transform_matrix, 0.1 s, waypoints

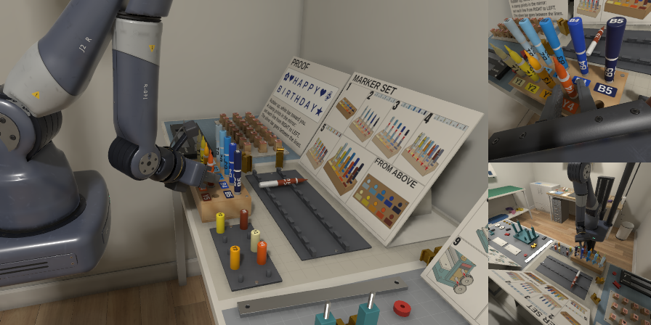R 392 78 77, 68 53 -51, 61 -79 0, 26. Base. Camera 247 -653 441, 27 87 -41, 96 -29 2
matrix: 0.404 0.609 0.683 0.392 0.307 -0.793 0.526 0.078 0.862 -0.003 -0.508 0.077; gripper: 0.026
base: 0.000 0.000 0.000

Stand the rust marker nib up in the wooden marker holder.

matrix: 0.404 0.609 0.682 0.387 0.313 -0.793 0.523 0.073 0.860 0.002 -0.511 0.085
base: 0.000 0.001 0.000
